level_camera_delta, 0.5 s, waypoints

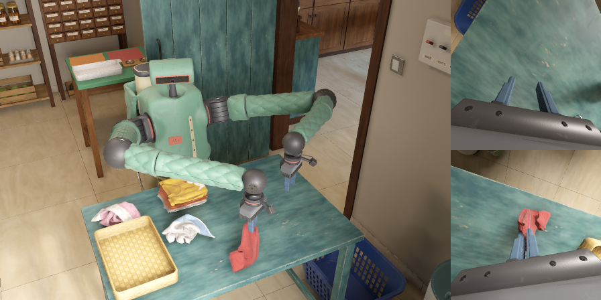R 90 1116 1226, 0 100 0, -56 0 -83, 5. L 262 1137 1509, 0 100 0, -52 0 -85, 44. Base. Camera 1282, 0 54 84, 100 1 0

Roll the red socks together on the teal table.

R497448502500510500501 L500500500 B500500500
